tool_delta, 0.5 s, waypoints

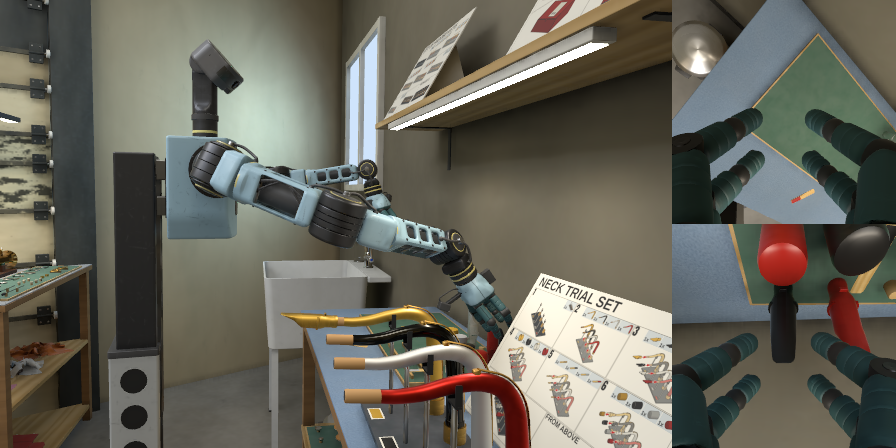R 372 308 1136, 58 81 7, -12 0 99, 38, tips 19 -26 131, 19 28 131, -19 27 131, -19 -27 131. L 163 151 1685, 27 96 -5, 74 -24 -63, 30, tips 18 23 131, 19 -23 131, -19 -23 131, -19 23 131. Base. Camera 427, 0 7 100, 100 -1 0

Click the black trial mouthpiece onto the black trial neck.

R500499540502500503499t499501500i500500500m500500500r500501499 L500500500500500500499t500500500i500500500m500500500r500500500 B500500500
